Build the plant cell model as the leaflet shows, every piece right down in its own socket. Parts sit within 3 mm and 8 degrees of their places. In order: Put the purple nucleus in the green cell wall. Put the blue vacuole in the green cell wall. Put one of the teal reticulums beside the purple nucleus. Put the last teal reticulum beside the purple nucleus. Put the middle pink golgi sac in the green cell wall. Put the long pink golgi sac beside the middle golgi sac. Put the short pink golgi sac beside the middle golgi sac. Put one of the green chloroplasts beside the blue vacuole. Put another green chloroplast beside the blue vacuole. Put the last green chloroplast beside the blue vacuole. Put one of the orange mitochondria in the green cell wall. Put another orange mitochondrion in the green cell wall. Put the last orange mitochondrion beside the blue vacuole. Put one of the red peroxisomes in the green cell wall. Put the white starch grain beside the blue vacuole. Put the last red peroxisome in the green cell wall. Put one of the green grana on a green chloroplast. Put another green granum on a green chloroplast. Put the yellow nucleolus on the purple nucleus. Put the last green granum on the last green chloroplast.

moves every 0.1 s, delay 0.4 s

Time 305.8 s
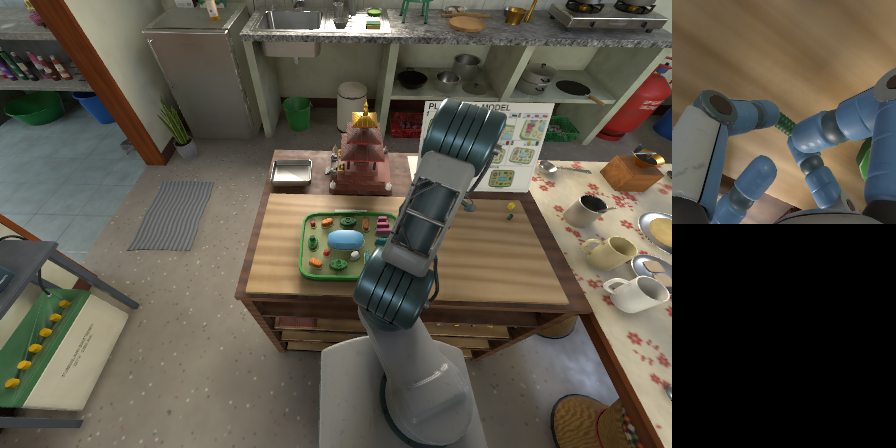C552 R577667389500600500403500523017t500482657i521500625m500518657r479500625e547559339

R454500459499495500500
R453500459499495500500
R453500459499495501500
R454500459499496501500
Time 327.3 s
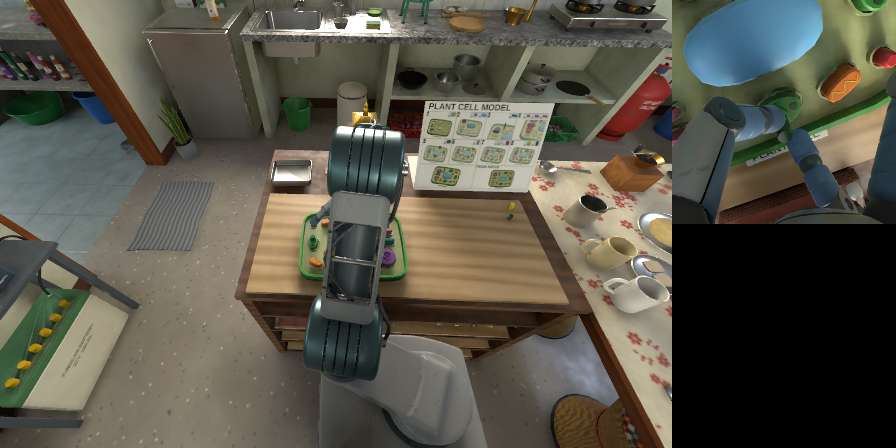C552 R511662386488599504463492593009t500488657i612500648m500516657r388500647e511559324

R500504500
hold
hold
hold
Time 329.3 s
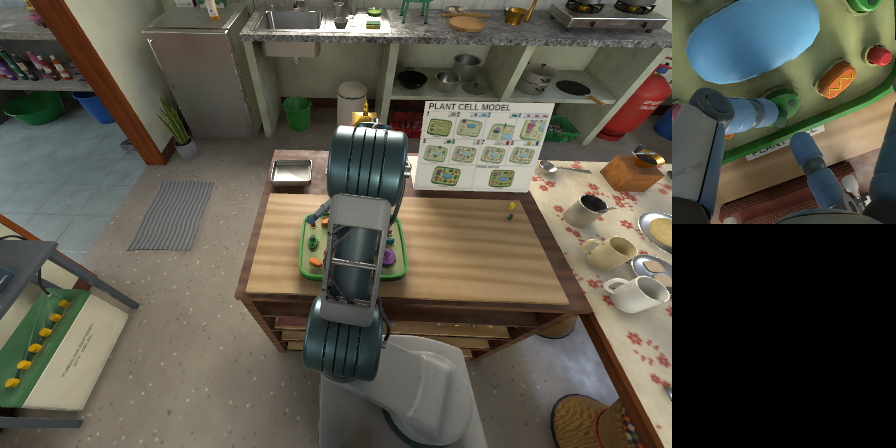C552 R511660386488599506463490592022t500480657i622500640m500521657r378500640e511557322

R554500508500498498500e522507510
R562500509500498497500
R565500510500498497500
R565500510500498497500
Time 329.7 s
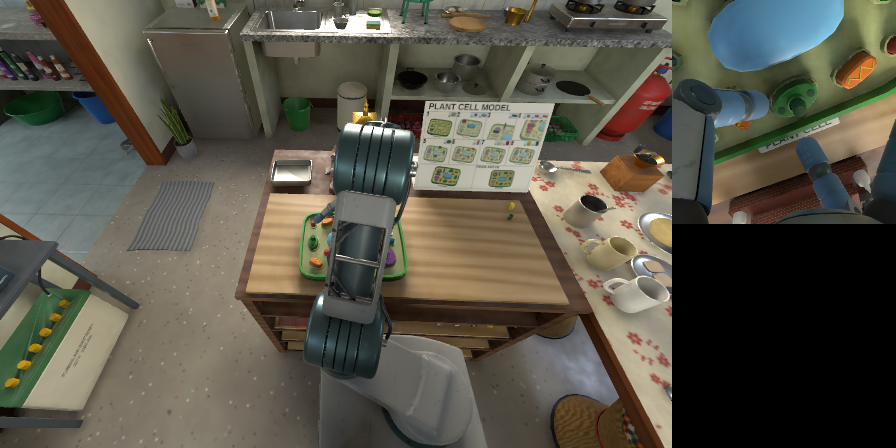C552 R518660387489599506462490592042t500469657i624500638m500530657r376500639e513557323

R566500510500498497500
R565500510500498497500
R565500510500498497500
R566500510501498497500e534515514
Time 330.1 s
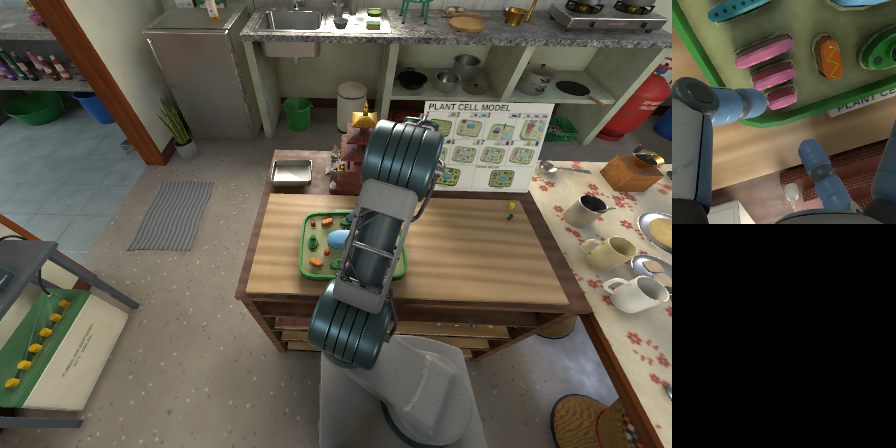C552 R545660391492600505459492591045t500468657i624500638m500532657r376500638e524560328

R566500510501498497500
R565500509500498496500
R565500510500498496500
R565500510501499497500
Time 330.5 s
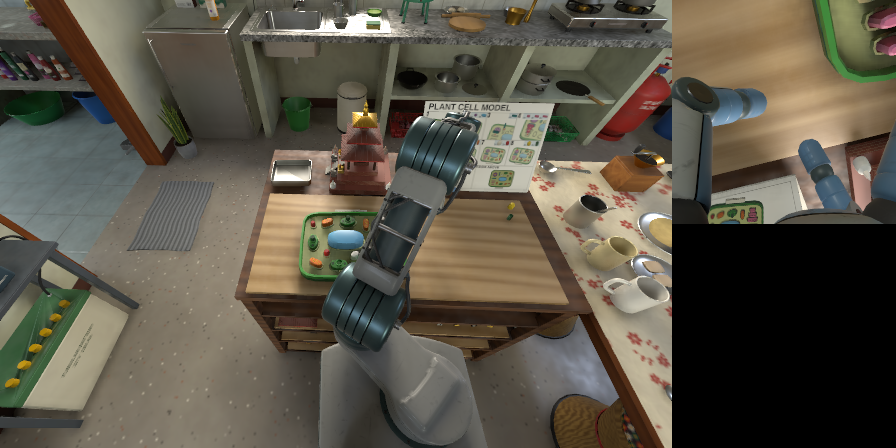C552 R573660394496600505455494589045t500468657i624500638m500532657r376500638e538564335

R566500510501499497500
R566501510500498497500
R565500510500498497500e545525513
R565500510501498497500e547528511
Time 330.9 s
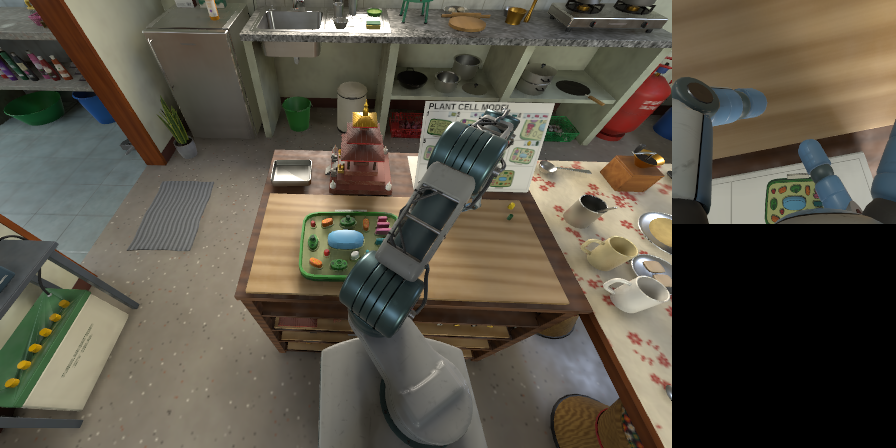C552 R601660398500600504452496588045t500468657i624500638m500532657r376500638e555571341

R564500509501498496500e547529510
R560501509501498496500
R551503508
R533509505501499498500
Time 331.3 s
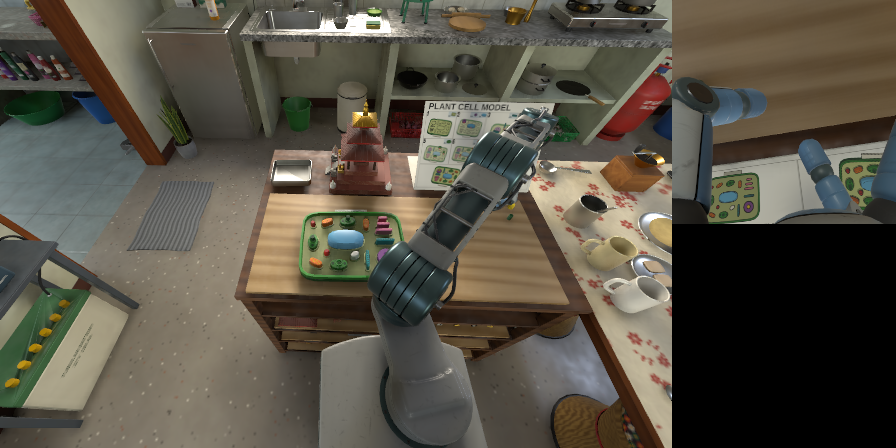C552 R629660401503600504450498587045t500468657i624500638m500532657r376500638e574580348

R515515503
R503510503
hold
R501500500
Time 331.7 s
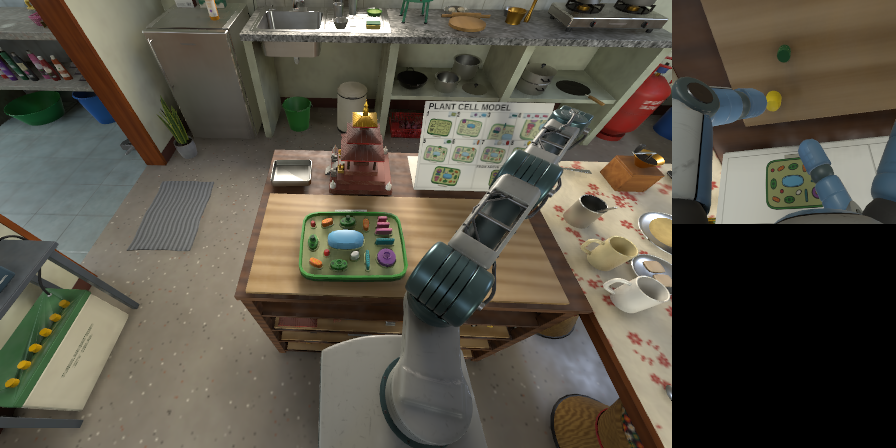C552 R652661404507600504448500585045t500468657i624500638m500532657r376500638e594593351

hold
hold
hold
R500507501t500504500m500495500
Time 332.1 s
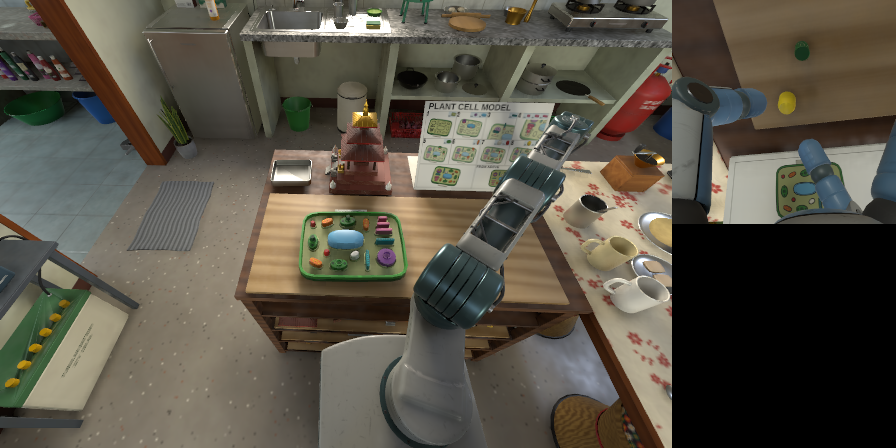C552 R654664405508600505447500585045t500468657i624500638m500532657r376500638e598596351

R499515502
R500521502t500504500m500495500
R500521501t500504500m500495500
R500515500t500504500m500495500
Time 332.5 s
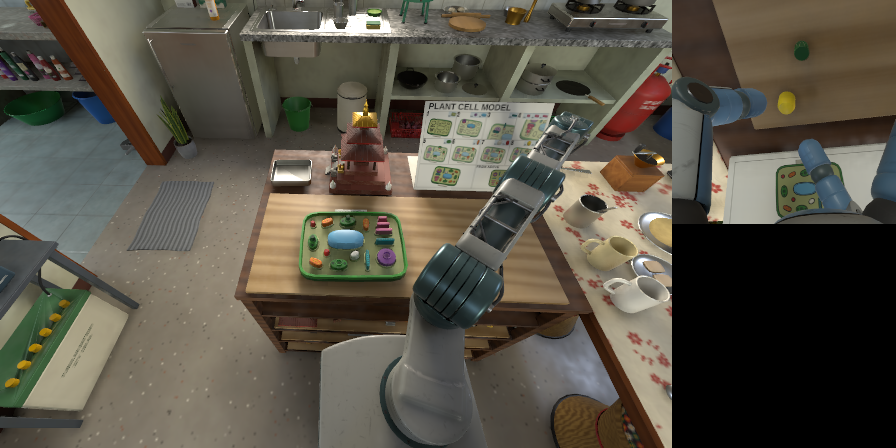C552 R654664405508600505447500585045t500468657i624500638m500532657r376500638e598596351

R500509500t500504500m500495500
R500503500t500504500m500495500
R500501500t500504500m500495500
Rt500504500m500495500
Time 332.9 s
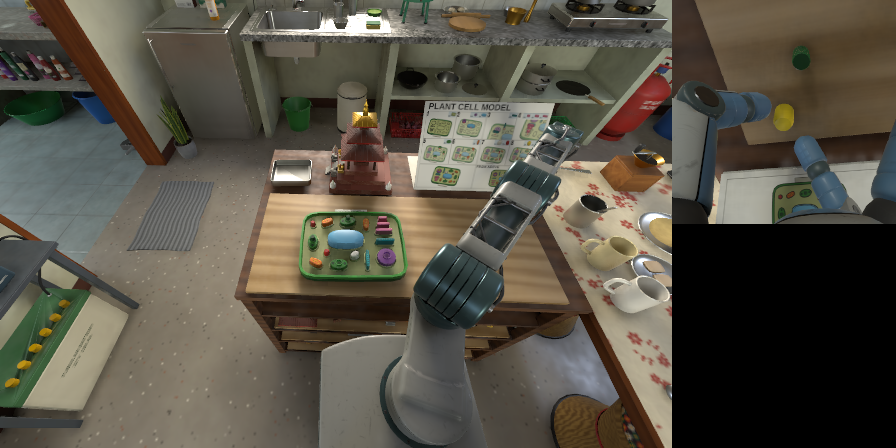C552 R654673405508600505447500585033t500473657i624500638m500526657r376500638e599600351

R500500500t500504500m500495500
Rt500504500m500495500
Rt500504500m500495500
Rt500505500m500497500
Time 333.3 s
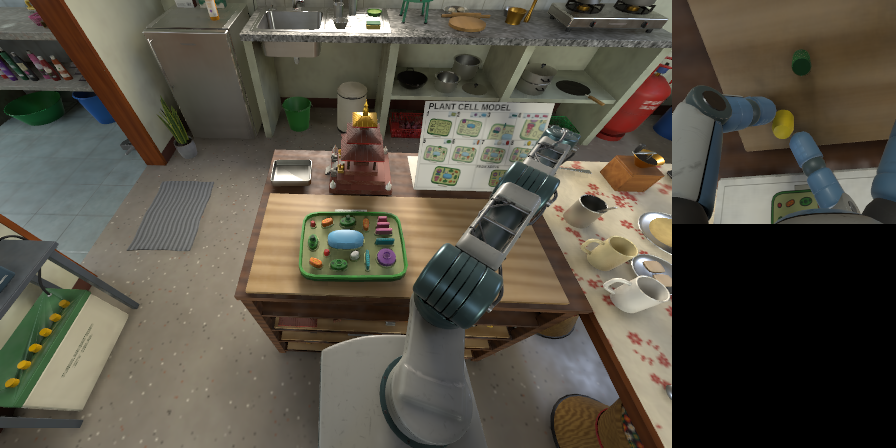C552 R654674405508600505447500585023t500478657i624500638m500520658r376500638e599601351

Rt500502499i499500501m500495498r501500501
Rt500502498i494500505m500495496r503500503
Ri493500506m500494496r505500504
R500498500i493500506m500495497r505500504
R500489500i493500505m500496498r504500503
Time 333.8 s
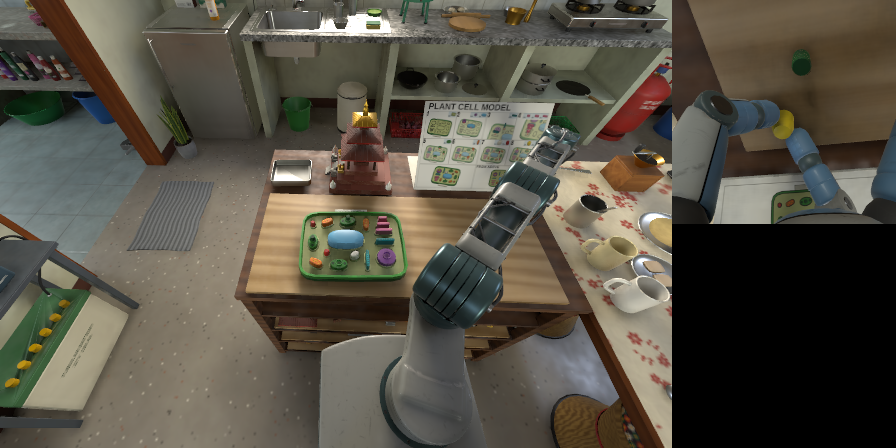C552 R654674405508600505447500585015t500482658i624500638m500516658r376500638e599601351

R498478499i494500504r506500505e496493500
R487467494r506500505e483480499
R474464488e469466495
R458472481i499500501r501500501e454458489
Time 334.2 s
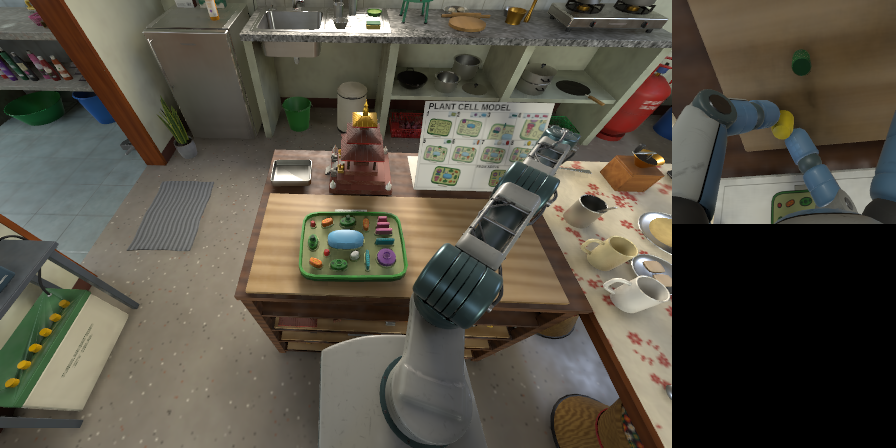C552 R654674405508600505447500585014t500482657i618500643m500515657r381500642e599600351

R448486475r498500499
R442495473
R441499472r497500498
R441500472
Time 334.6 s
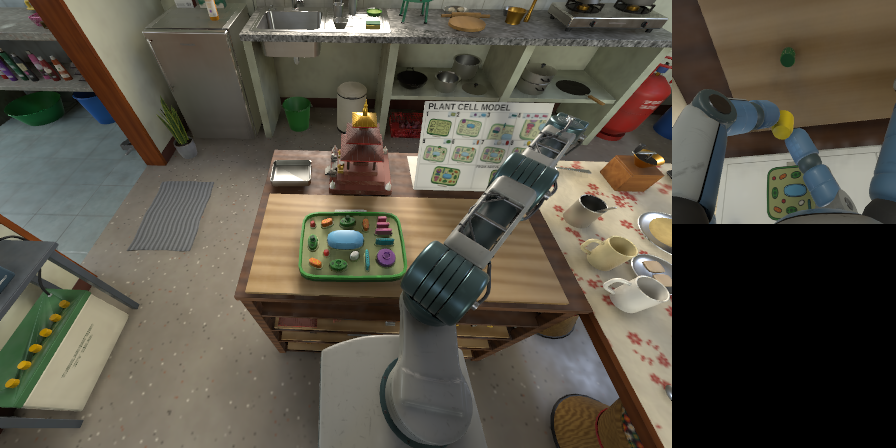C552 R649662403508600505447499585014t500482657i612500647m500515657r386500647e592592350

R441500472
R441500472
R442501472
R442500472e458482474
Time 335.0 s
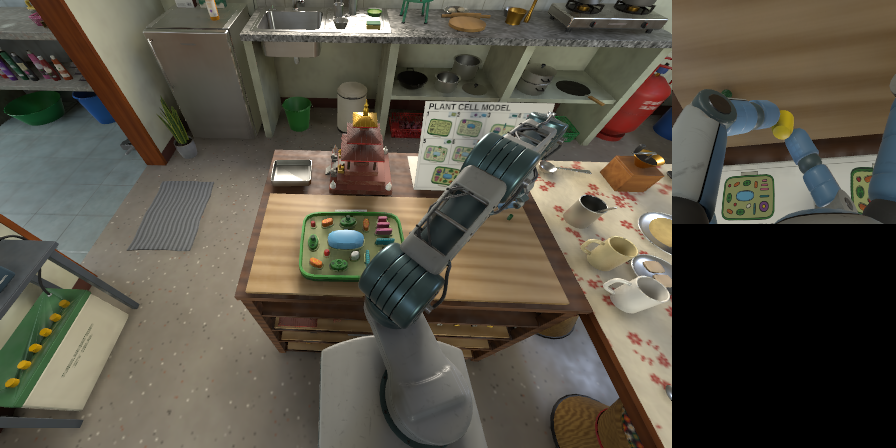C552 R626658393508599506447499585014t500482657i612500648m500515657r385500646e569576342

R442500472e458483473
R442500473e460483471
R442500473e462483471
R442500473e464485471
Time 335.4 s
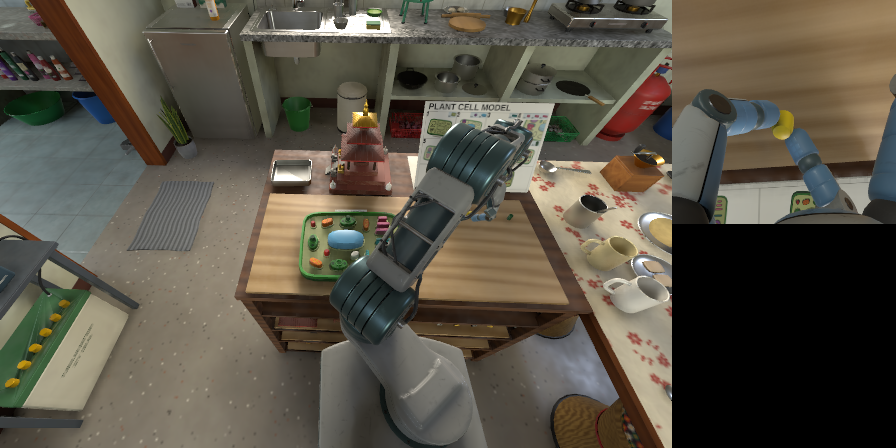C552 R601658382508599506447499585014t500482657i612500648m500515657r384500645e549565331

R442500473e465486469
R442500473
R443500473
R449500476
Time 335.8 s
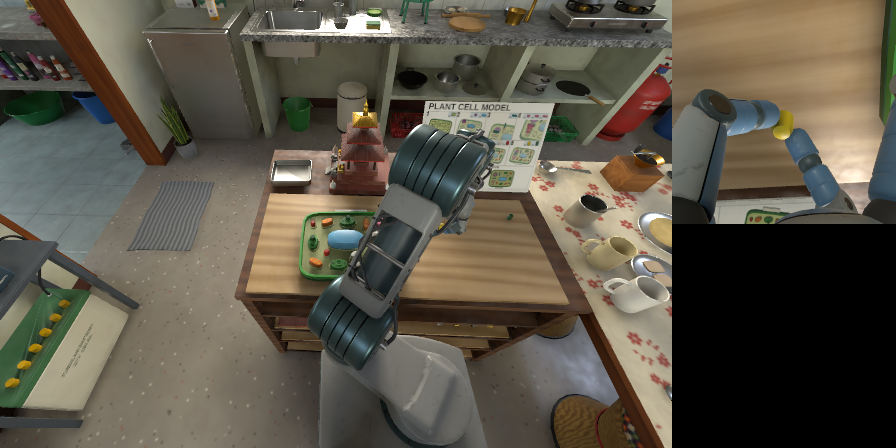C552 R577658371508599506447499585014t500482657i612500648m500515657r384500645e531557319

R457501480
R471505487
R483508493
R493506497
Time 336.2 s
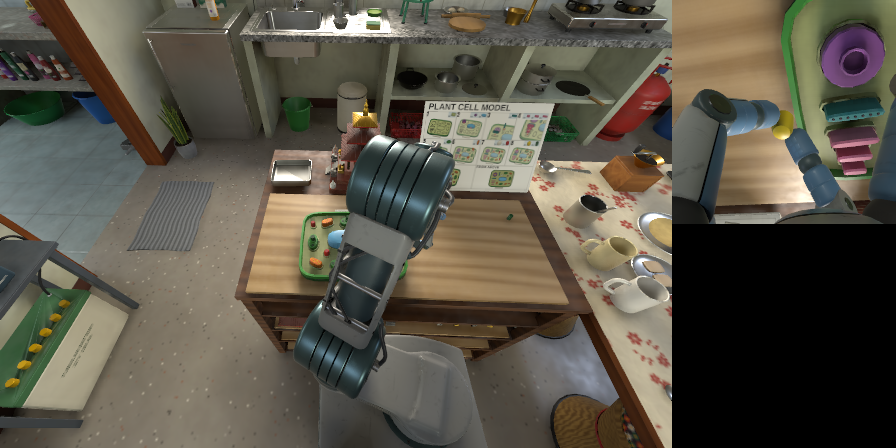C552 R552658360508599506447499585014t500482657i612500648m500515657r384500645e517552306

R498502499
hold
hold
R500502501t500503499m500497499
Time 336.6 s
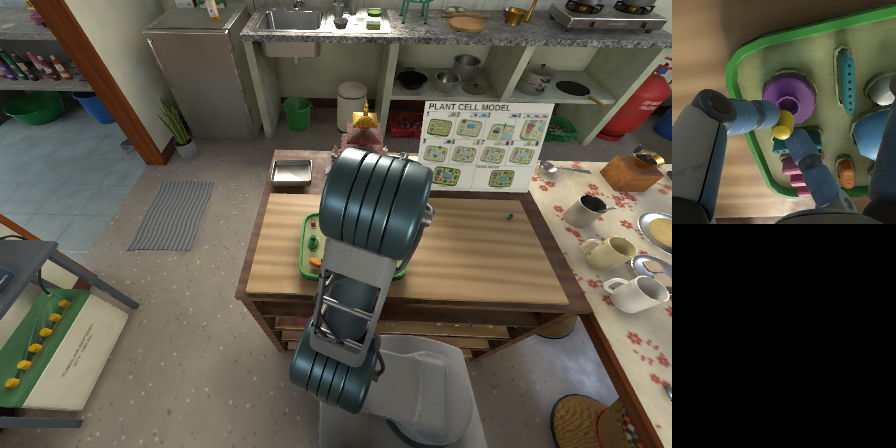C552 R538660354508600505448500585014t500482657i612500648m500515657r384500645e511550299

R500505501501500499500
R500506500
R499506499
R500506500
R500506501
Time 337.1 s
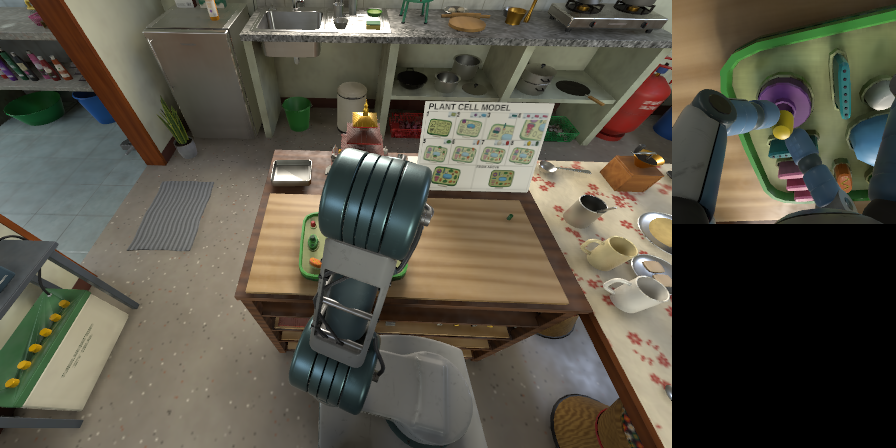C552 R538661354508600505447500585014t500482657i612500648m500515657r384500645e511550300

R500505500
R500504500
hold
hold
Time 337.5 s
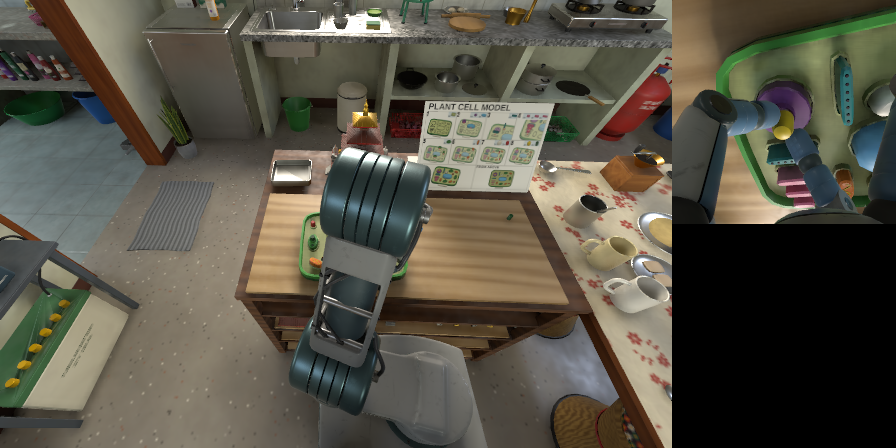C552 R538664354509599506447500585014t500482657i612500648m500516658r384500645e511551301

hold
hold
Rt500501499m500498499
R500500500500499500500t500501500m500501500
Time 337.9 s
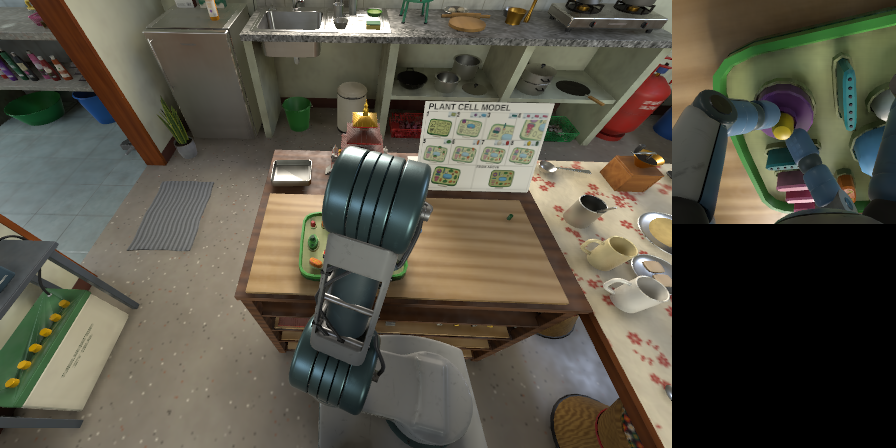C552 R538665354509599506447500585014t500482657i612500648m500516658r384500645e511551302

Rt500498500m500502500
Rt500496500m500504500
R500498500t500489500i503500498m500512500r498500498
R501496500t500489500i508500494m500512500r495500496
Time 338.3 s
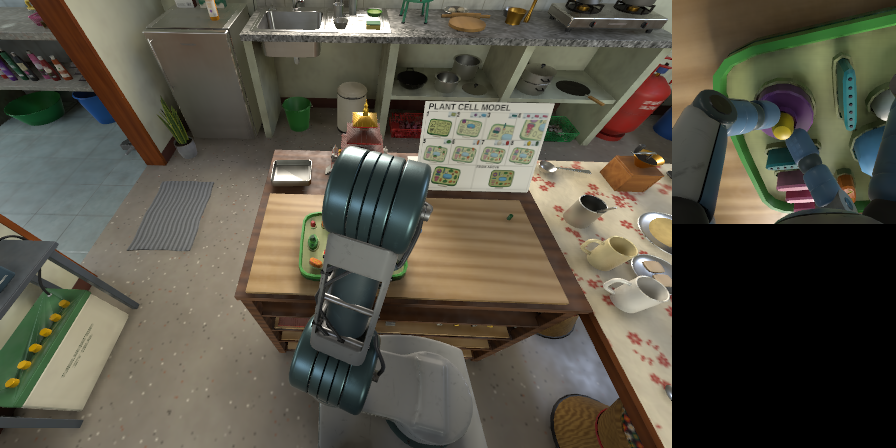C552 R538665354509599506447500585015t500482657i612500648m500516658r384500645e511551302

R503491501t500493501i510500493r494500495
R509487503500501500500t500498500i509500493r495500495
R526490510i506500495
R543497516499500501500r498500498
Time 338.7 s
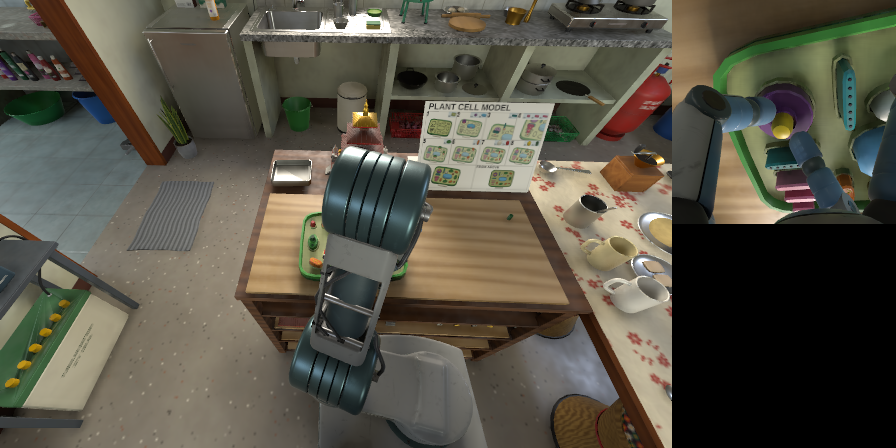C552 R538665354509599506447500585029t500475657i613500647m500523658r383500644e511551302

R554500521499500502500i502500498
R558500522499500502500r499500499e533513529
R559500522499500501500e534517528
R559500521e535516528
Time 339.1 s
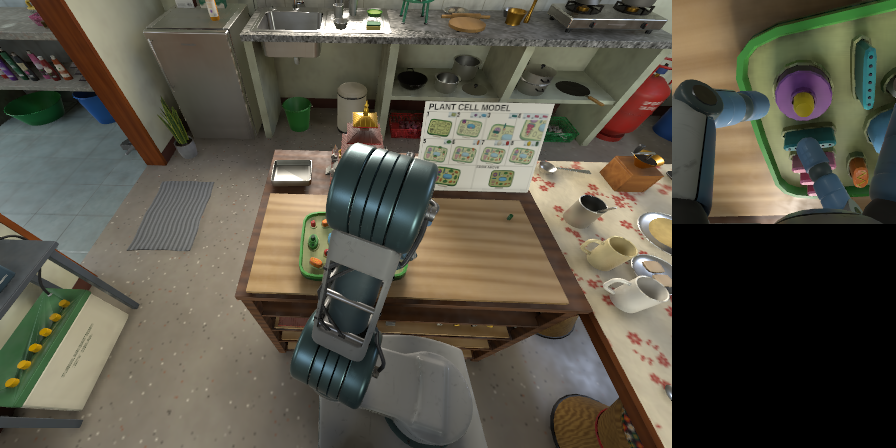C552 R545661357509599506447500585040t500471657i623500640m500529658r377500639e513550302

R559500521500500501500
R558500522500500501500
R558500522500500501500
R558500522499500501500
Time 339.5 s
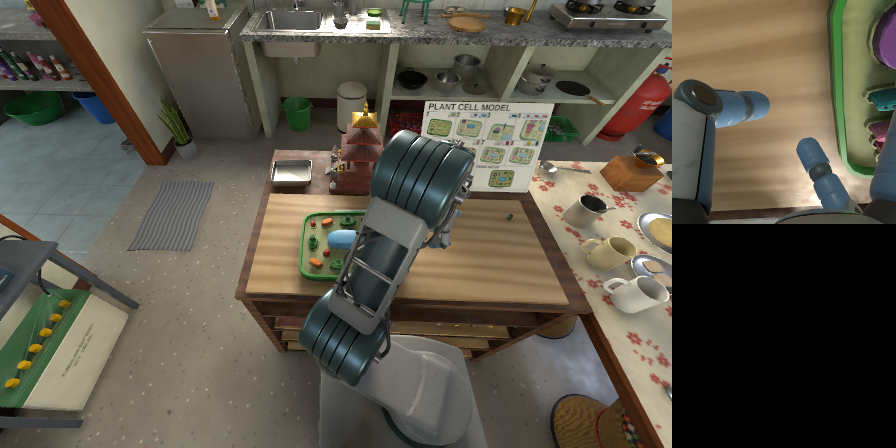C552 R570661365506600504447500585040t500471657i624500638m500529658r377500639e526556314

R559500522
R559501522500501501500
R558500522
R558500522500500501500e548528522
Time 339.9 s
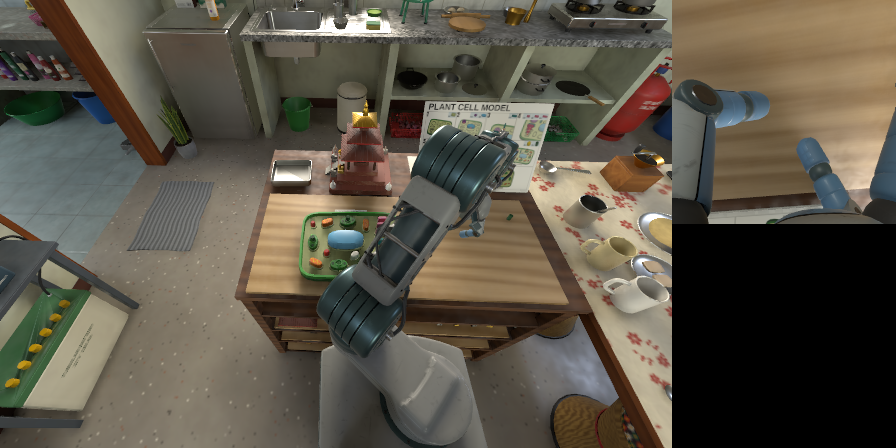C552 R594661374504600502447500585040t500471657i624500638m500529658r376500639e543562326

R558500522
R557501521500500501500
R552500519
R544502516
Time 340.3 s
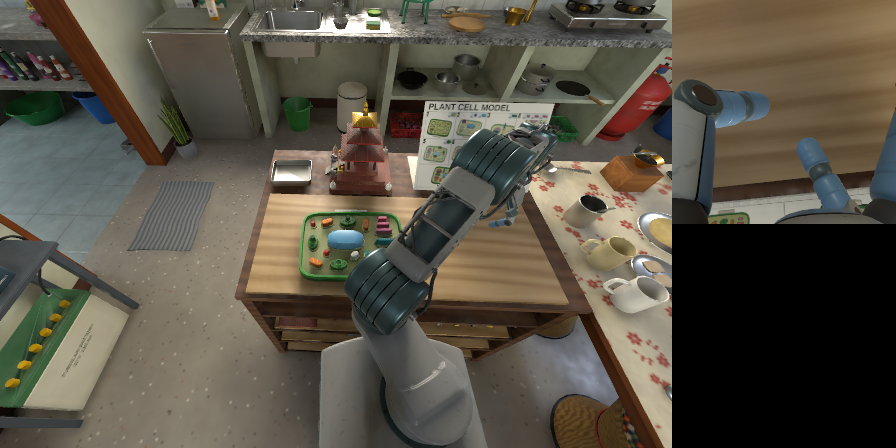C552 R619661383502600501447500585040t500471657i624500638m500530658r376500639e563572337

R528506511501500500500
R514510505
R504508502
hold
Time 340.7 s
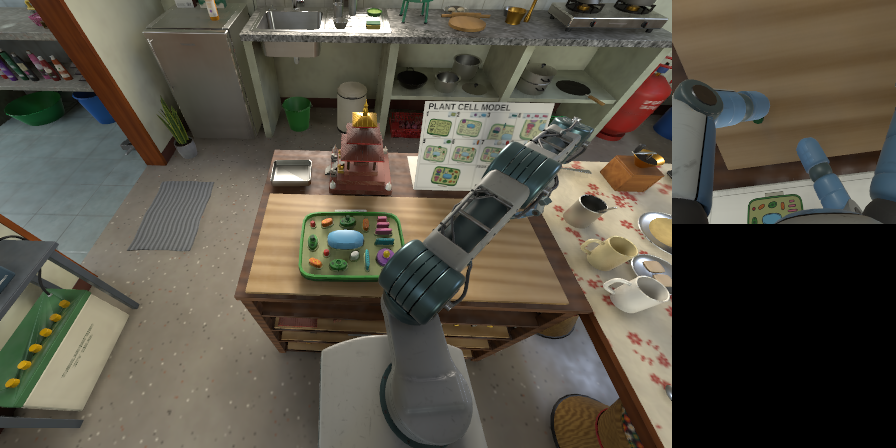C552 R642661391500600500447500585040t500471657i624500638m500530658r376500639e585584345

R500500500
R500500500500500500500
hold
hold
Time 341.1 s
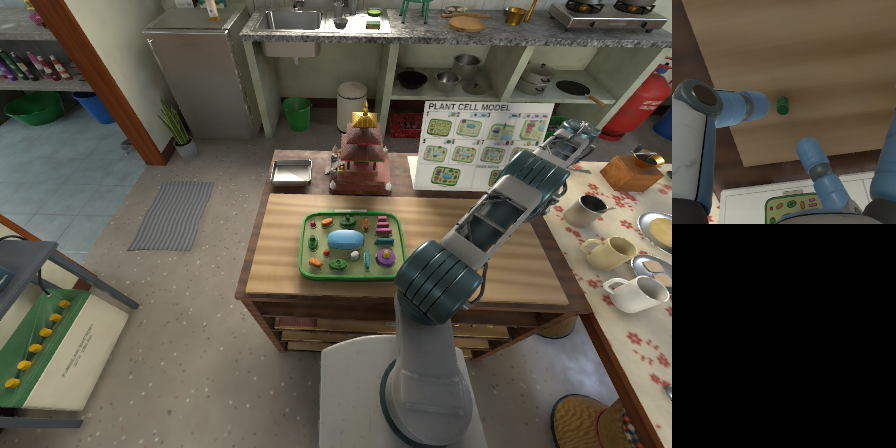C552 R648664393500600500447500585040t500471657i624500638m500530658r376500639e594590346

R500507501t500504500m500495500
R500514502
R500520501t500504500m500495500
R500521500t500504500m500494500e499512501
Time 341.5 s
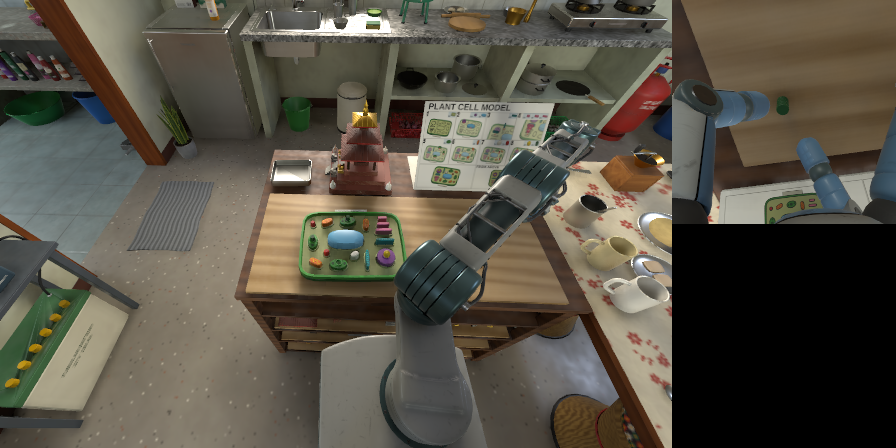C552 R648664393500600500447500585040t500471657i624500638m500530658r376500639e593590346

R500516499t500504500m500495500
R500509501t500504500m500494500
R500503500t500504500m500494500
R500502500t500504500m500494500
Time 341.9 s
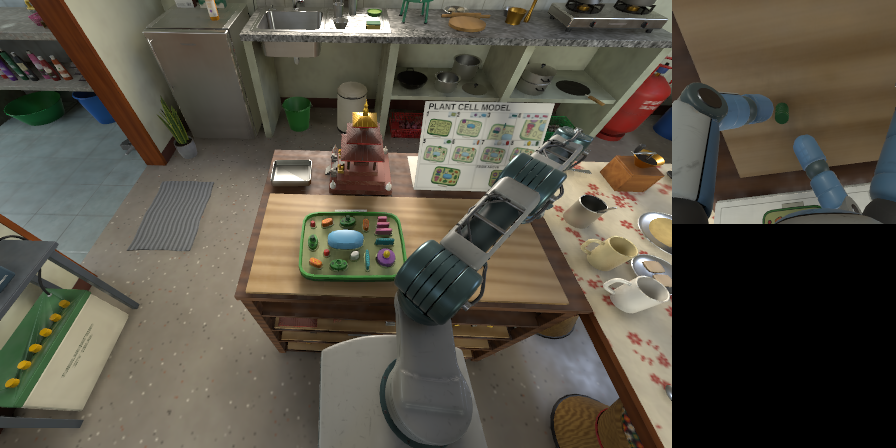C552 R648671393500600500447500585031t500475657i624500638m500525658r376500639e594592347

Rt500504501m500494500
R500500500t500504500m500494499
Rt500505500m500494500
Rt500506500m500495500
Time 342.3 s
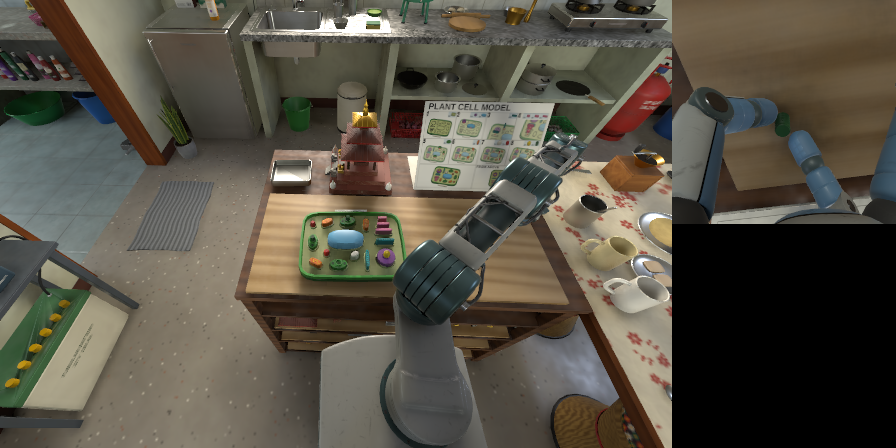C552 R648674393500600500447500585019t500480657i624500638m500518658r376500639e594595347

Rt500502499m500497498
Rt500503498i497500502m500495496r502500502
R500499500i496500504r504500504
R500489500t500505498i494500505m500492497r505500504
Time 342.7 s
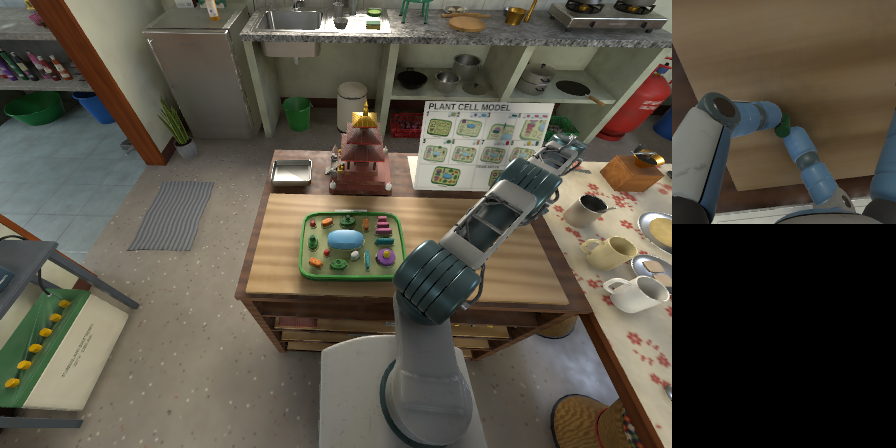C552 R648674393500600500447500585010t500484658i624500638m500513658r376500639e594595347

R498477499i493500505m500493498r504500504
R488465496
R476460492i494500504r505500504
R460467488r502500502
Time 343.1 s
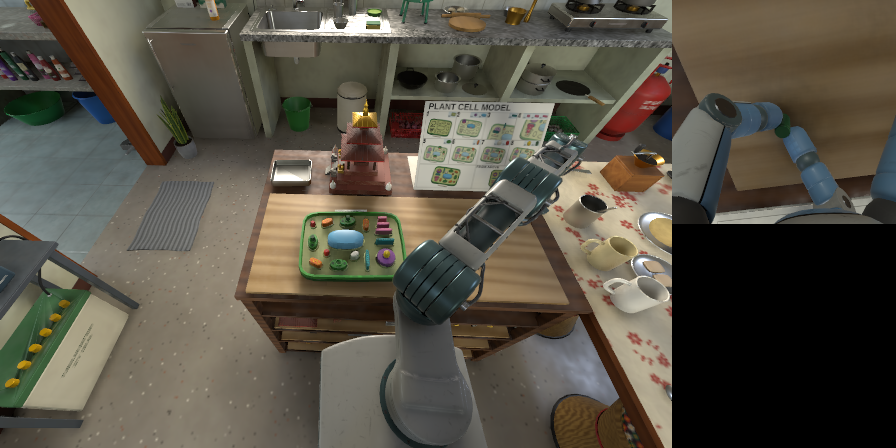C552 R648674393500600500447500585009t500485658i621500641m500513657r379500641e594595347

R448480483e450470486
R440491481e444472482
R439497480
R439500479
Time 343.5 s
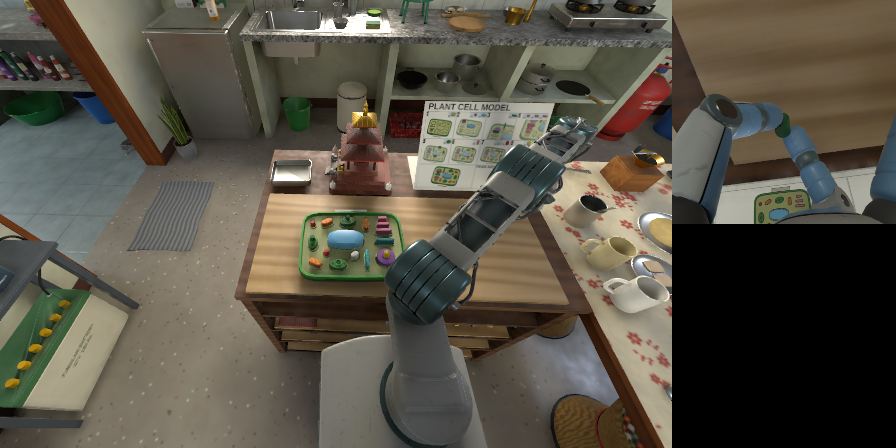C552 R641659391500600501447500585008t500485658i614500646m500513658r383500645e588586345

R439501479
R438500480
R439500480
R440500480
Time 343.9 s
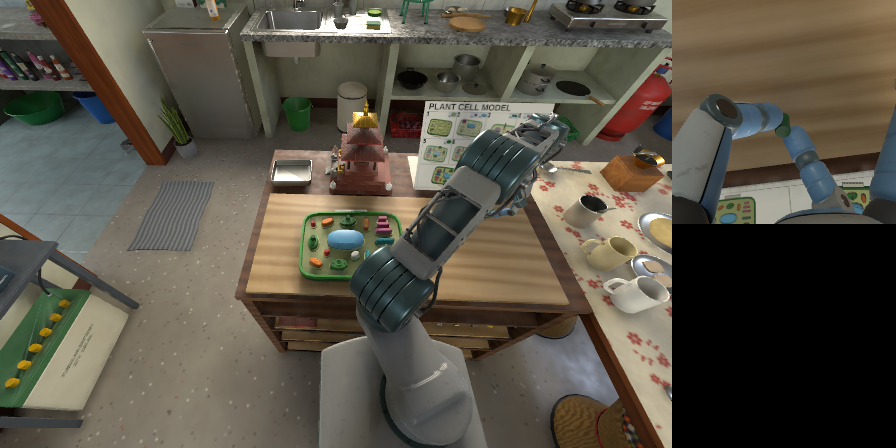C552 R617656384500600501447499585008t500485658i612500647m500513658r384500645e566573338

R440500480
R440500480e461487473
R440500480
R439499480
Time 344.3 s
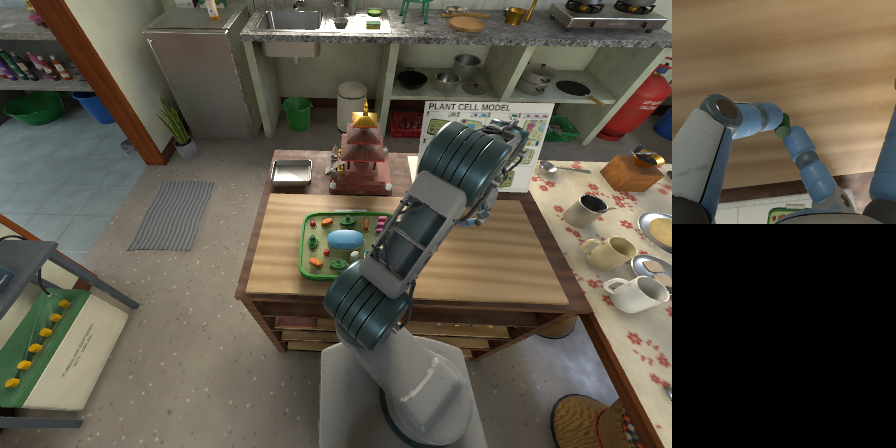C552 R590656375500600501447499585008t500485658i612500647m500513658r384500645e546563329

R440500481
R440500481
R440500480
R440500480
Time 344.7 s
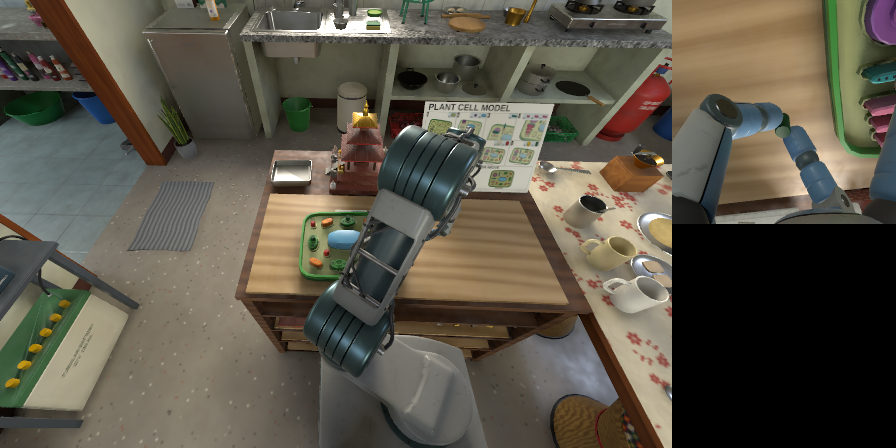C552 R565656367500600501447500585008t500485658i612500647m500513658r384500645e529557318

R440500481i499500501m500492496
R440499480
R441500481
R446502482e482499480
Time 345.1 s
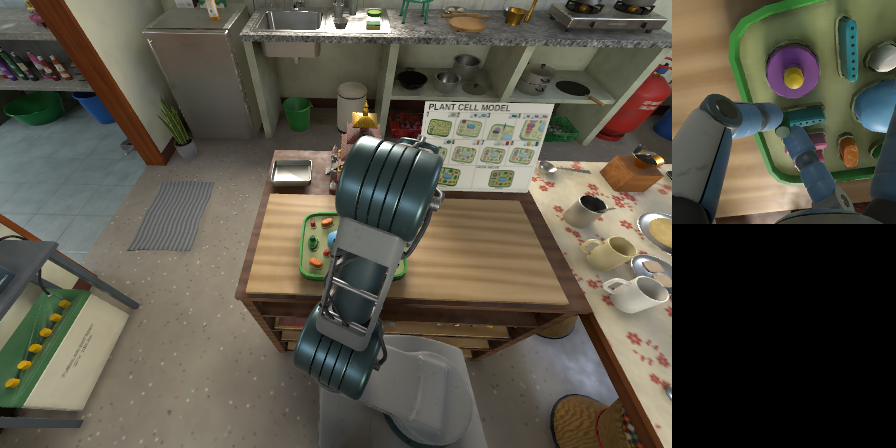C552 R539656359501600501448500585008t500485658i612500647m500513658r384500645e515551306

R455504485e486501485
R471509490e491504495
R486514496
R496511499
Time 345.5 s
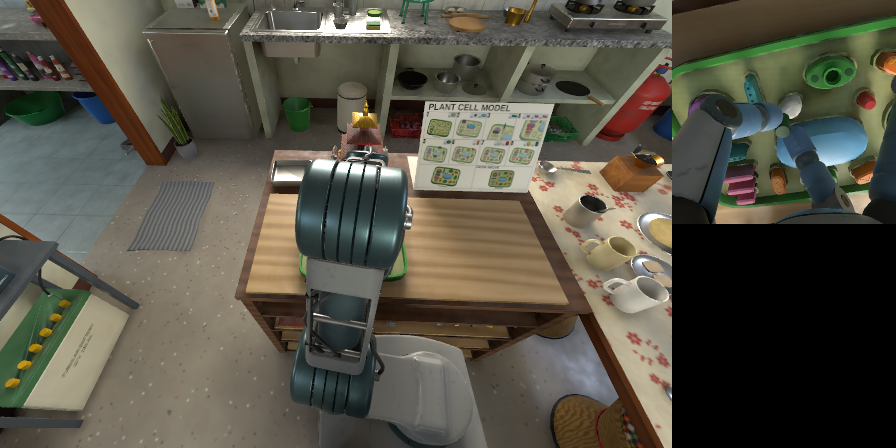C552 R514656352501600500447500585008t500485658i612500648m500512658r384500645e504548295

R499504500
hold
hold
hold
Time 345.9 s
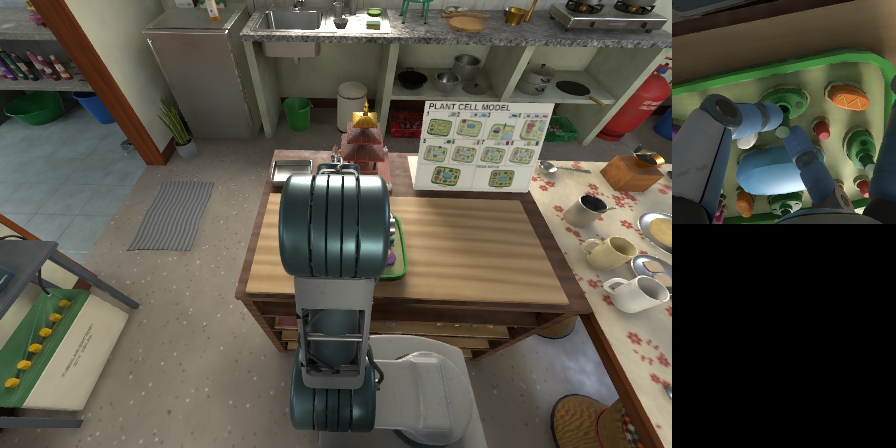C552 R503660348500600500448500585008t500485658i612500648m500512658r384500645e500549292

hold
R501502500
R501505501
R500506501
R500506500
R500506500
